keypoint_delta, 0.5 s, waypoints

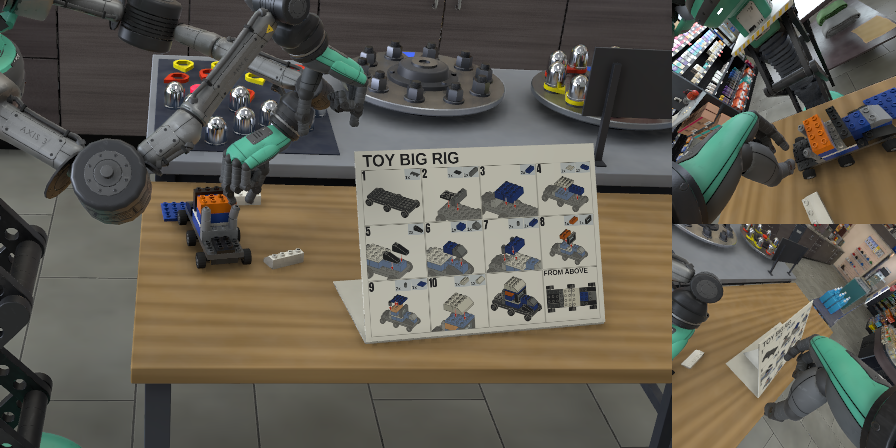R 44 624 1536, 0 100 1, 85 -1 53, 49, tips 15 3 124, 15 90 125, 6 43 74, -10 40 66, -21 39 60. L -90 845 1716, -6 100 -2, 90 6 44, 6, tips 15 -32 124, 16 -62 126, 6 -44 75, -10 -41 65, -22 -39 59. Base. Camera 969, 4 46 89, 100 -8 0

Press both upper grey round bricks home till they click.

R455519553531499507470500489t500520500i500476500m500500500r500500499l500500500 L459487573539498473497496458t500514500i499484500m500500500r500501500l500500500 B500500500
